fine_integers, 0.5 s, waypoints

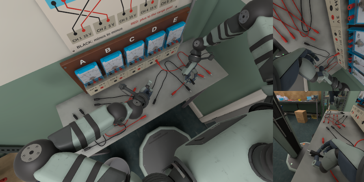R 344 -228 49, -71 -6 -70, 12 97 -21, 1, tips 13 29 90, 16 47 92, 6 38 52, -9 37 48. L 410 12 167, 48 -88 -6, -2 -8 100, 11, tips 14 -23 90, 15 -56 91, 5 -36 63, -9 -34 55. Base. Camera 195 201 762, 33 -18 -93, -49 -87 -1
34402,-22846,4909,-2463,-23414,1908,87,1345,2890,8984,1571,4697,9172,567,3777,5240,-905,3662,4773,41014,1155,16744,16051,3657,4195,1080,1430,-2275,9033,1454,-5617,9128,518,-3614,6269,-873,-3396,5537,0,0,0

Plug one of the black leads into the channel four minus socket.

35449,-20571,6181,-8428,-20446,1443,0,1660,4563,8105,1872,3097,8070,565,3737,5293,-907,3608,4730,40984,1174,16736,16048,3657,4193,1095,1432,-2267,9035,1450,-5628,9133,514,-3615,6279,-888,-3396,5557,5,2,0
